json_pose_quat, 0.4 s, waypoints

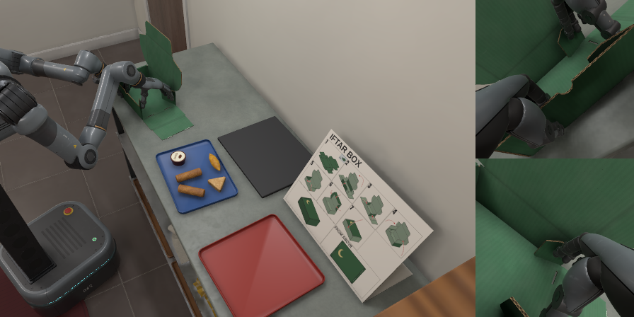R 583 -173 54, 0 -1 -100, 99 -16 0, 96, tips 12 -12 122, 29 105 124, 6 107 125, -18 107 121. L 532 -16 27, 1 0 -100, -96 28 -1, 0, tips 16 -39 123, 24 -53 125, 6 -52 124, -13 -49 121. Base. Camera -158 -1345 1128, 50 47 -73, 69 -73 0
{"right": {"position": [0.583, -0.173, 0.054], "rotation": [0.003, 0.762, 0.648, -0.002], "gripper": 0.096, "thumb": [0.012, -0.012, 0.122], "index": [0.029, 0.105, 0.124], "middle": [0.006, 0.107, 0.125], "ring": [-0.018, 0.107, 0.121]}, "left": {"position": [0.532, -0.016, 0.027], "rotation": [0.002, -0.600, 0.800, -0.004], "gripper": 0.000, "thumb": [0.016, -0.039, 0.123], "index": [0.024, -0.053, 0.125], "middle": [0.006, -0.052, 0.124], "ring": [-0.013, -0.049, 0.121]}, "base": [0.000, 0.000, 0.000]}

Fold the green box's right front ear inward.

{"right": {"position": [0.580, -0.186, 0.053], "rotation": [0.003, 0.766, 0.643, -0.002], "thumb": [0.022, -0.014, 0.122], "index": [0.029, 0.107, 0.123]}, "left": {"position": [0.531, -0.018, 0.022], "rotation": [-0.001, -0.600, 0.800, -0.002], "thumb": [0.022, -0.073, 0.106], "index": [0.022, -0.033, 0.115], "middle": [0.006, -0.045, 0.120], "ring": [-0.012, -0.042, 0.117]}, "base": [0.000, 0.000, 0.001]}
